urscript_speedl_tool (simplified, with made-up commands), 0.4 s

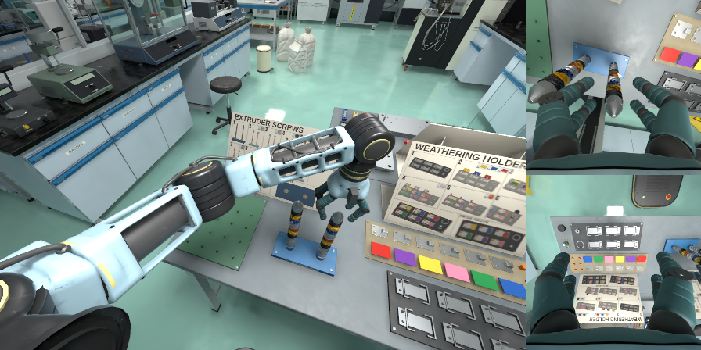R 501 254 72, 0 100 0, -95 0 32, 112, tips 19 -66 131, 19 66 131, -19 66 131, -19 -66 131. L 184 450 312, 0 100 0, 100 0 -10, 51, tips 19 33 131, 19 -34 131, -19 -33 131, -19 33 131. Base. Head 19 46. Camera 687, 0 72 70, 100 0 0

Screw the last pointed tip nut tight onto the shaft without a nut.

right: speedl(in_tool([0.000, 0.000, 0.000, 0.00, 0.00, 0.00]), a=5)
right: rq_move(0)
right: set_thumb([0.000, 0.000, 0.000])
right: set_index([0.000, 0.000, 0.000])
right: set_middle([0.000, 0.000, 0.000])
right: set_ring([0.000, 0.000, 0.000])
left: speedl(in_tool([0.000, 0.001, -0.001, -0.02, 0.02, 0.04]), a=5)
left: rq_move(193)
left: set_thumb([0.000, -0.031, 0.000])
left: set_index([0.000, 0.029, 0.000])
left: set_middle([0.000, 0.032, 0.000])
left: set_ring([0.000, -0.030, 0.000])
set_base([0.000, 0.000, 0.000])
set_head([0.00, 0.00])
